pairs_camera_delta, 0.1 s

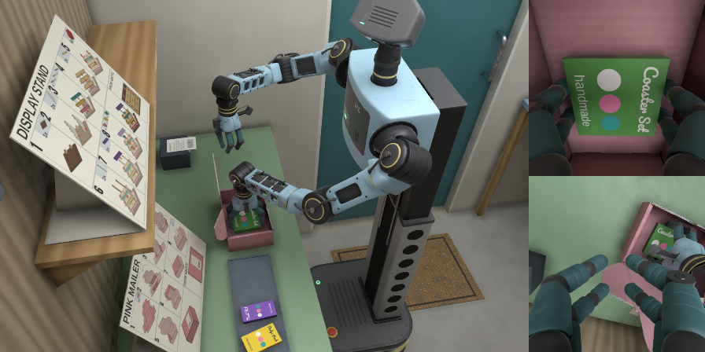R -117 -104 1547, 0 75 66, 54 56 -63, 18, tips 19 -17 131, 19 17 131, -19 17 131, -19 -17 131. L -64 152 1595, 2 71 71, 98 -14 12, 91, tips 18 53 131, 19 -55 132, -19 -54 131, -19 53 131. Base. Camera 2068, -2 -71 -70

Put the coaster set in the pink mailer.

R: position x=-2 y=+1 z=-1 rotation rx=-0.3 ry=-4.7 rz=-4.1 grip=+1 thumb thumb_x=+0 thumb_y=+0 thumb_z=+0 index index_x=+0 index_y=+0 index_z=+0 middle middle_x=+0 middle_y=+0 middle_z=+0 ring ring_x=+0 ring_y=+0 ring_z=+0 | L: position x=+0 y=-14 z=-19 rotation rx=-0.3 ry=+0.2 rz=-0.2 grip=+6 thumb thumb_x=+0 thumb_y=+3 thumb_z=+0 index index_x=+0 index_y=-3 index_z=+0 middle middle_x=+0 middle_y=-3 middle_z=+0 ring ring_x=+0 ring_y=+4 ring_z=+0 | base forward=+0 left=+0 turn_left=+0.0
